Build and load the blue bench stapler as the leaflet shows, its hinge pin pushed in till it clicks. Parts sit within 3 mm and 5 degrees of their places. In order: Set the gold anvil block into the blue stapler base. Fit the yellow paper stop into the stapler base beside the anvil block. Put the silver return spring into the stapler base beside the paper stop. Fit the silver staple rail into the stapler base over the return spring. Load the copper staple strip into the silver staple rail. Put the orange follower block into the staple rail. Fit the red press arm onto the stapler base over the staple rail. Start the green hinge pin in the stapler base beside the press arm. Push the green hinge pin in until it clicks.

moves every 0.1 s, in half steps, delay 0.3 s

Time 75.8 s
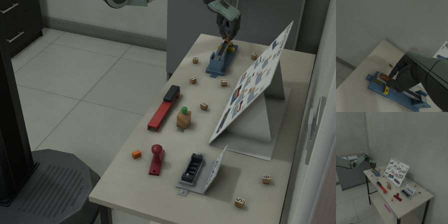C537 R566715658505600500591495459000t520543649i521570650m508554576r487552567e457658628

R500504500
hold
hold
hold
Rt501504499i501495499
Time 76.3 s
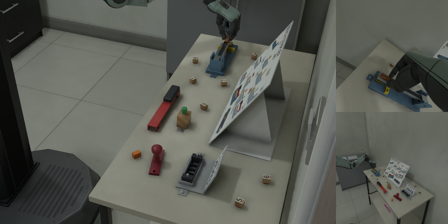C537 R566716658505600500591495459000t520543649i521570650m508554576r487552567e457658628

Rt499500500i500499500
Rt500499500i500501500
hold
Rt501499500i500501500
Ri500501500
Rt500497500i499504500
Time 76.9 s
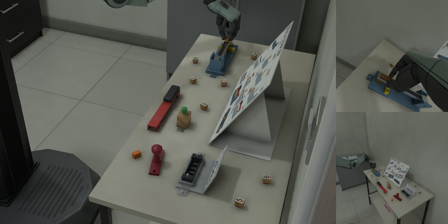C537 R566716658505600500591495459002t519541649i521571650m508554576r487552567e457658628

Ri500503500
Rt500497500i500502500m500500502r500499503
Rm500499506r500498506
Rm500499504r500499506
Ri499501500m500499508r500499507
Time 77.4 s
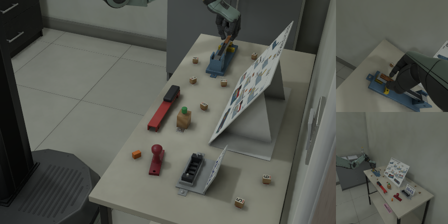C537 R566716658505600500591495459007t519538649i521575650m508554576r487552567e457658628

Rr500499506
Rm500500506r500498505
hold
R500492500t500496500i500503500m500501503
R500480500t500494500i500505500
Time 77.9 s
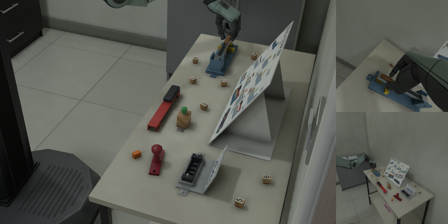C537 R566716658505600500591495459008t520537649i521576650m508552586r487549578e457658628

R493474486501502498500m500500501
R481474464501504498500i499502500
R470480444500504500500
R464484431503506499500
R459488422503508499500
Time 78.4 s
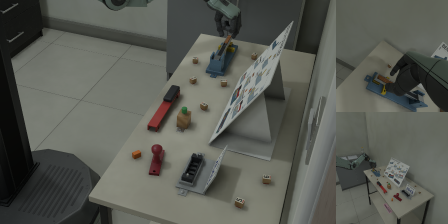C537 R565712656506600500591494458016t520532649i521581650m508553590r487548579e456660627

R452490412503508499500
R448490402503508499500
R445492394503510499500
R442492391503510499500
R440492390503512499500
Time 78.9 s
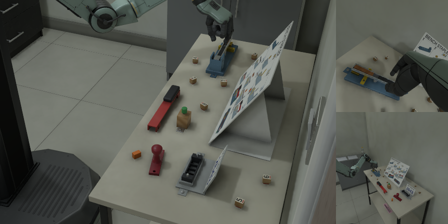C537 R553708635508600502588494452016t520531649i520581650m508552590r487548579e445676616

R440492390503512499500
R438492389503512499500
R438494389503516499500
R438498391503518497500
R436504390504522495500
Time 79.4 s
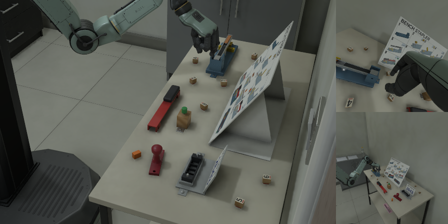C537 R537705605511599504582493444016t520531649i520581650m508552590r487548579e430690601

R435510392504522495500
R438512391503518497500
R440512390503516499500
R440512390503514499500
R440514390503512499500
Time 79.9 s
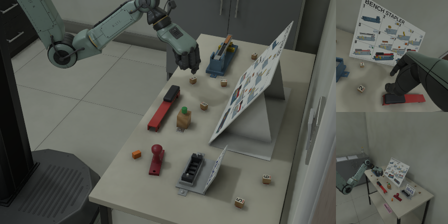C537 R520706576517598507571493430016t520531649i520581650m508552590r487548579e415697590

R442512391503512499500
R442510391503512499500
R442512391503512499500
R444512391502510496500
R443512393502510496500
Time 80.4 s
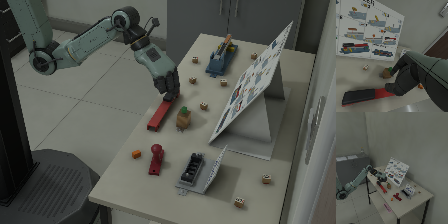C537 R503709545519598508561495421016t520531649i520581650m508552590r487548579e402701583

R442512395501510498500
R446512401501510498500
R453512411501510498500
R460512425500508500500
R469512439500506500500
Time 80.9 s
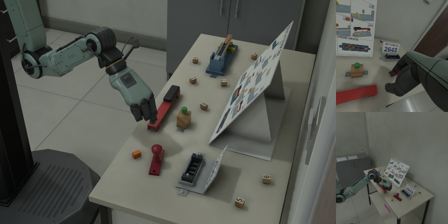C537 R487712515523597510554496416016t520531649i520581650m508552590r487548579e395701579

R478514456500504500500
R486516472
R494514489498502499500
R499508497
R499504502
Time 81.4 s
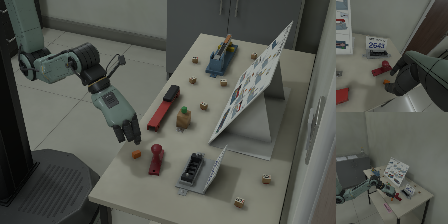C537 R478716498524597510549497413016t520531649i520581650m508552590r487548579e395701574

hold
hold
R505510498t500502500i500499500
R509522495502500501500
R510532496i500499500
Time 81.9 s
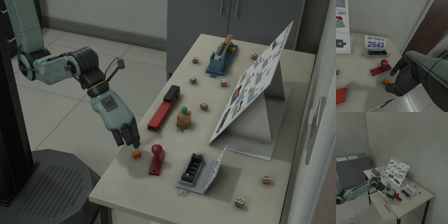C537 R478718497525597509548496413016t520531649i520581650m508552590r487548579e394701575

R510536496
R507532499
R502524501
R500518500
R501510498
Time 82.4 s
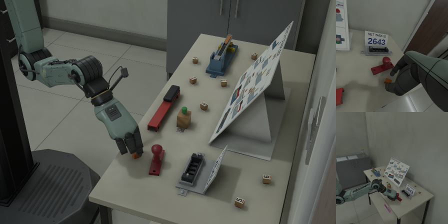C537 R480725496524597510548497413014t520533649i520580650m508552590r487548579e394701575

R500504500
hold
hold
hold
Rt500503500i501496500
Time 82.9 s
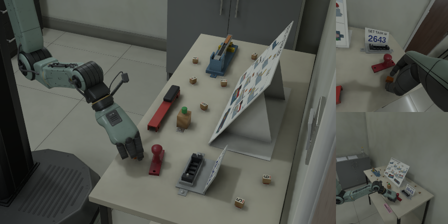C537 R480729496524597510548497413014t520533649i520580650m508552589r487548579e393701576

Rt500505500i501495500
Ri501494500
Rt499505500i500495500
Rt499504500i500495500
Rt500504500i500495500
Rt501505500i501494500
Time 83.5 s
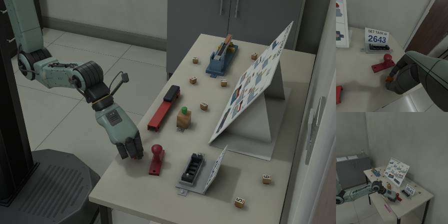C537 R480729496524597510548497412006t520538649i521574650m508552589r487548579e393701576

Rt501503499i501497499
Rt501507497i501493497m500500497r500500498
Rt501510496i502490496m500499496r500500496
R500496500m500500496
R500486500m500500496r500500496
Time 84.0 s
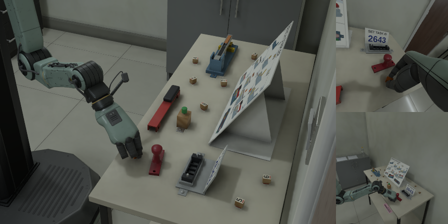C537 R480729496524597510548497412001t519541649i522570651m508552589r487548579e393701576

R503474512m500500496r500500497
R511462535500496500500m500500496r500500497
R519456567499492502500m500500496r500501497
R527454594500488500500
R534454610502486501500m500500496r500501497
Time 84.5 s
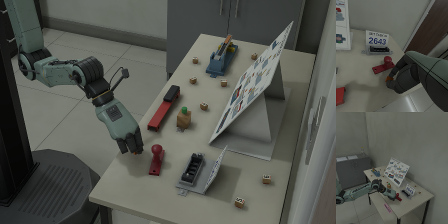C537 R481725498524596510549497413000t520542648i522570650m508552582r487548573e393701576

R538456616502484501500
R540458615502484501500m500501498r500501498
R543460614502484501500
R549460614503482499500m500502499r500502499
R555462612503480499500
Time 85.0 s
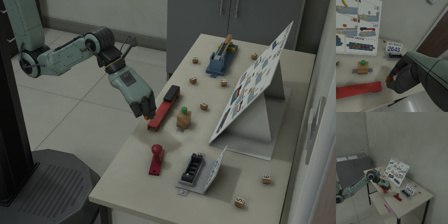C537 R490712526522597512559496419000t519542648i522570650m508552577r487550569e393702581

R562470609502482501500
R569478608502482501500
R575486606503482499500
R575494604503482499500
R577500605500484500500
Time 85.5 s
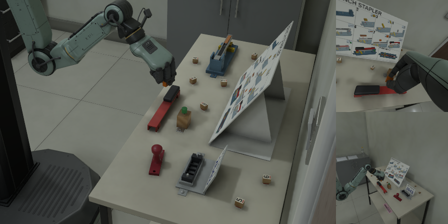C537 R505702557520597515571496430001t520542648i522570650m508554576r487552568e401701583

R575504606501486498500
R574508607503486499500
R571510608503488499500
R569510610501488498500
R569510610501488498500
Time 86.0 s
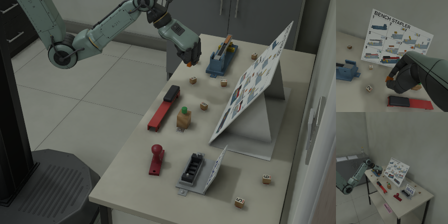C537 R525702586517597518581497441001t520542648i522570650m508554576r487552568e416697589

R569512610501488498500
R569512610501488498500
R564514605501490498500
R560514599501490498500
R554514588501492498500
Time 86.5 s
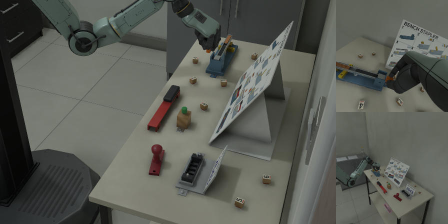C537 R544705617515597520587497451001t519542648i522570650m508554576r487552568e430690599

R547514574501494498500t502509498r500500499
R536516559503494499500
R524520541
R515520521501498498500
R508514508
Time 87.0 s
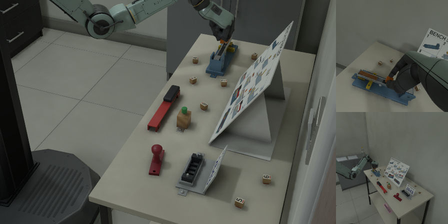C537 R559709642513597521591497458001t520541648i522570650m508554576r487552567e443679610

R502508501
hold
hold
hold
hold
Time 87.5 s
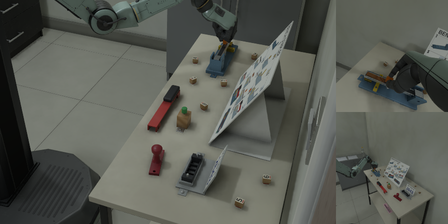C537 R562713646513597522591497459001t520541648i522570650m508554576r487552567e446676613

hold
R500502500
R499504497502504501500
R499506497
hold
R500502500
R501500503
hold
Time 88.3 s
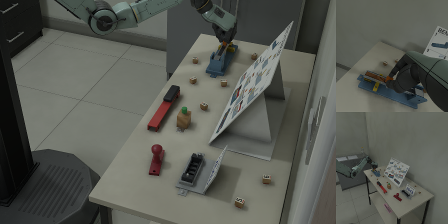C537 R561714646513597523591498458001t520541648i522570650m508554576r487552567e445677613

R501500503
hold
R500502500
hold
R500502500
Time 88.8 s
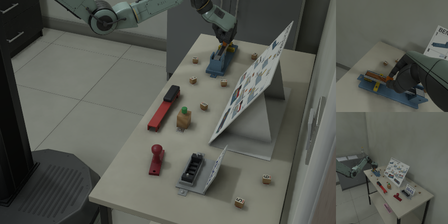C537 R562714646513597523591498458001t520541648i522570650m508554576r487552567e446676613

R500502500
hold
R500502500
R501506498
R503508499
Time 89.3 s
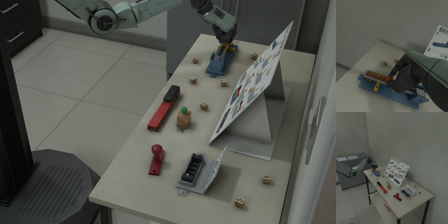C537 R562715646513597523591498458001t520541648i522570650m508554576r487552567e446676613

R501508498
R500504500
hold
hold
Rt501507498i500493498
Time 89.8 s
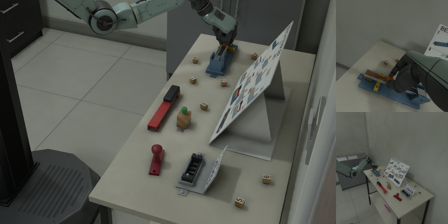C537 R562716646513597523591498458001t520541648i522570650m508554576r487552567e446677613

Rt500502499i500498499
Rt500499500i501500500
Ri500501500
Rt500499500i500501500
Ri500501500
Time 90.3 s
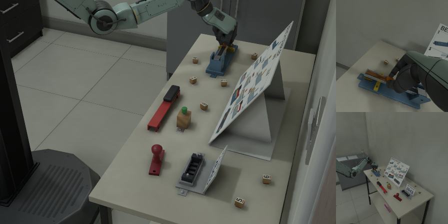C537 R562716646513597523591498458002t520541648i522570650m508554576r487552567e445677613

Rt500497500i500503500
Rt501497500i500503500
Rt500498500i499503500m500500502r500499503
Rt500499500i499502500m500498508r500498506
Rm500499505r500499506
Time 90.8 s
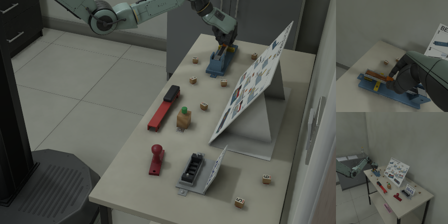C537 R562716646513597523591498458006t520539649i522572650m508554576r487552567e445677613

Ri499501500m500499508r500499507
Rm500500506r500499506
Rm500500506r500499505
Rr500499503
R500498500t500498500i500501500
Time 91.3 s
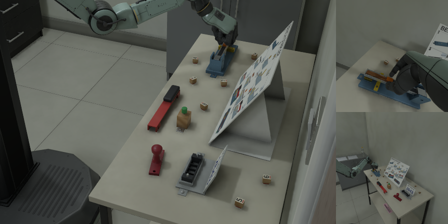C537 R562716646513597523591498458009t520537648i521576650m508553583r487550574e445677613

R500486500t499495500i499505500m499500501
R498474495t499492500i499508500
R482470475499500502500t500490500i499510500
R466472451497500503500t500490500i499509500
R454478430495498502500
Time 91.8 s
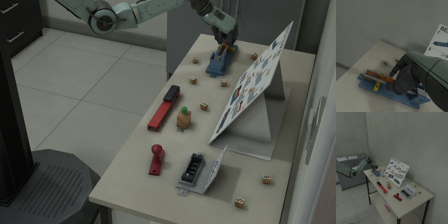C537 R562715646513597523591498458012t520534649i521578650m508553589r487548580e446676613

R446486416495498502500t500497500
R443492413492500503500
R443494413491500505500
R442496412491498505500
R439498413491498505500
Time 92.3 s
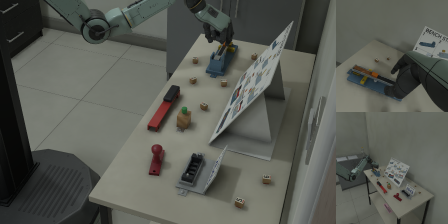C537 R552708632512597520591497458030t519522649i519589650m508553589r487548580e438684606

R438502415489502506500
R437506417486502507500
R437508417489500506500
R437508417491500505500
R436508414493500506500
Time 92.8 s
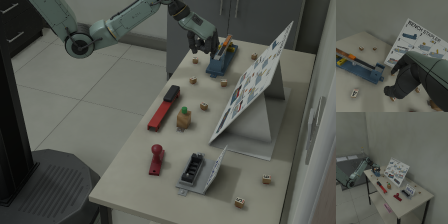C537 R536707608509599512591497459030t519522649i519590650m508553589r487548580e426692597

R436508414493498506500
R438508415494498504500
R441508419494498504500
R447510425494498504500
R457512438495498502500
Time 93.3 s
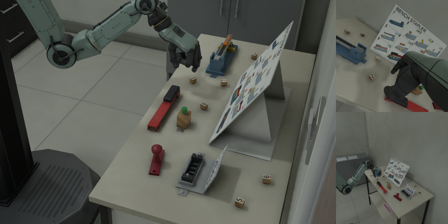C537 R518709584505600504591497460030t519522649i519590650m508553589r487548580e412698589

R468514454
R477518468497500503500
R489514485
R497512497
hold
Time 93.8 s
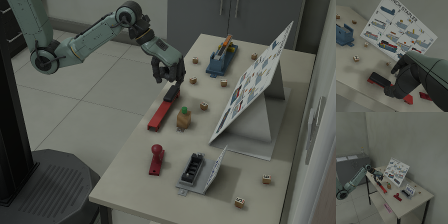C537 R504712565503600500592497461030t519522649i519590650m508553589r487548580e401701585

R500502500
hold
hold
R505510498t500502500i500499499
R510522496501500498500
R512532497i500499500
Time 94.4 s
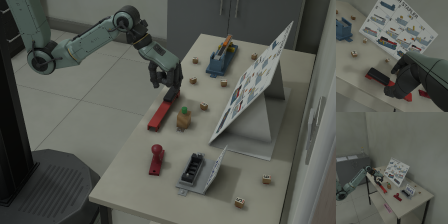C537 R503715563502600499592498461030t519522649i519590650m508553589r487548580e399701585

R510536498
R505532498498500499500
R501526498
R500518500
R499510502
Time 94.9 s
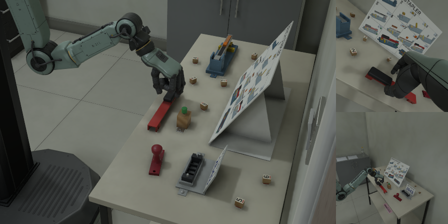C537 R505721563503600499592497461028t519524649i520589650m507553589r487548580e398702586

R500504500
hold
hold
hold
Rt500503500i500496500
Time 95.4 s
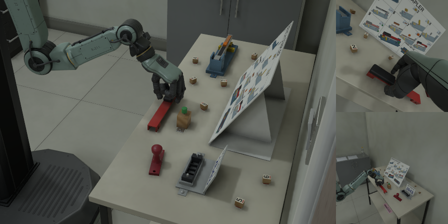C537 R506725562503600498592497461028t519524649i520589650m507553589r487548580e396702586

Rt500504500i500495500
Rt500504500i500495500
Rt500504500i500494500
Rt500504500i500494500
Rt500504500i501494500
Rt500504500i501494500
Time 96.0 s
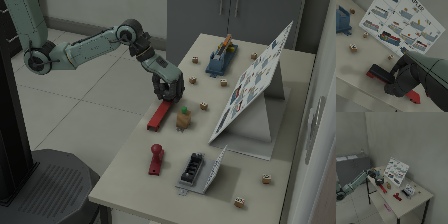C537 R506725562503600498592497461021t520528649i520584650m507553589r487548580e396702586

Rt499500500i500498500
Rt500509498i501490497m500500499r500500499
Rt502519495i503481494m501500496r500500496
Rt503525492i504475491
Rm500500496r500500496
R500494500t502525492i504475491m500500496r500500497
R500486500m500500496r500500497
